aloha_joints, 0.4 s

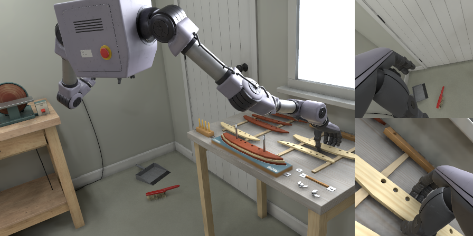R joints 10 39 50 41 -32 1, 437 -666 16, 0 0 -100, 90 -43 0, 42, tips 15 17 124, 23 74 125, 5 73 125, -13 72 122, -34 74 110. L joints 4 31 130 26 -92 19, 459 354 294, 1 0 -100, -100 1 -1, 96, tips 15 12 123, 26 -105 124, 5 -106 125, -16 -106 122, -39 -100 104. Torso joints 657. Base. Camera -822 -740 661, 79 49 -36, 48 -87 -13
[0.073, 0.542, 2.265, 0.453, -1.605, 0.324, 1.00, 0.015, 0.012, 0.123, 0.026, -0.105, 0.124, 0.005, -0.106, 0.125, -0.016, -0.106, 0.122, -0.039, -0.100, 0.104, 0.183, 0.676, 0.872, 0.707, -0.564, 0.010, 0.43, 0.015, 0.017, 0.124, 0.023, 0.074, 0.125, 0.005, 0.073, 0.125, -0.013, 0.072, 0.122, -0.034, 0.074, 0.110, 0.657, 0.000, 0.000, 0.000]

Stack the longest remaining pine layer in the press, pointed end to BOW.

[0.073, 0.541, 2.265, 0.452, -1.606, 0.324, 1.00, 0.015, 0.012, 0.123, 0.026, -0.105, 0.124, 0.005, -0.106, 0.125, -0.016, -0.106, 0.122, -0.040, -0.100, 0.104, 0.160, 0.689, 0.914, 0.697, -0.580, 0.044, 0.25, 0.020, 0.063, 0.106, 0.021, 0.049, 0.118, 0.005, 0.059, 0.121, -0.013, 0.065, 0.120, -0.032, 0.068, 0.110, 0.657, 0.000, 0.000, 0.000]
